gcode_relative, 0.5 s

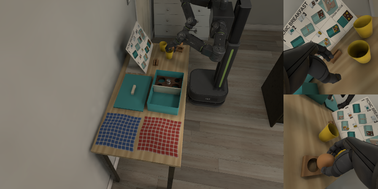R 372 141 97, 7 -8 -99, 76 66 0, 33, tips 13 15 105, 20 61 106, 5 60 105, -8 34 49, -18 34 45. L 442 341 145, 0 0 -100, -99 14 0, 44, tips 13 -11 105, 20 -68 105, 6 -68 105, -9 -34 55, -18 -33 49. Base. Camera 341 1705 1229, 18 -61 -77, -98 -20 -7

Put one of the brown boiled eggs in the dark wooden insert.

T1 G91 G1 X-0.7 Y-0.2 Z38.7 A0.0 B0.0 C0.0 S17.9
T1 M100 (ring) 0.1 0.5 -1.4
T1 M100 (little) -0.2 0.7 -1.3
T2 G91 G1 X0.0 Y0.0 Z0.0 A0.0 B0.0 C0.0 S44.1
